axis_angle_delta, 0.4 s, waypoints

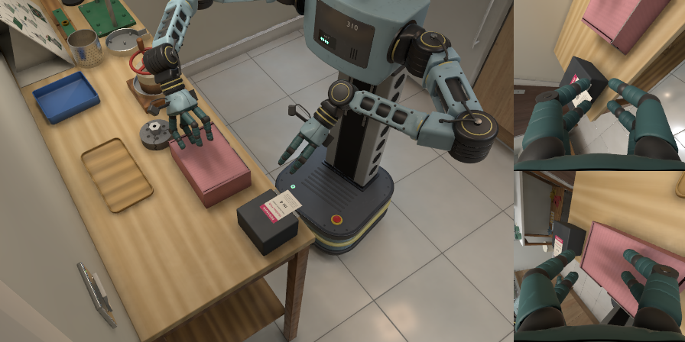R 605 -83 146, 18 65 -74, 16 -76 -63, 65, tips 18 -41 131, 19 41 131, -19 42 131, -19 -41 131. L 475 130 115, 75 -12 -65, -63 -42 -65, 24, tips 19 20 131, 19 -20 131, -19 -20 131, -19 20 131. Base. Camera 1035 596 1070, -41 -43 -81, -70 71 -2

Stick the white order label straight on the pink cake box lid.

right position: 1.0 -2.9 -1.2; rotation: -0.02 0.77 -0.64 28.8; gripper: 6.5; thumb: 0.0 0.0 0.1; index: 0.0 0.0 0.1; middle: 0.0 0.0 0.0; ring: 0.0 0.0 0.0
left position: 1.9 6.6 -3.0; rotation: 0.71 -0.21 -0.67 30.3; gripper: 2.4; thumb: 0.0 0.0 0.0; index: 0.0 0.0 0.0; middle: 0.0 0.0 0.0; ring: 0.0 0.0 0.0
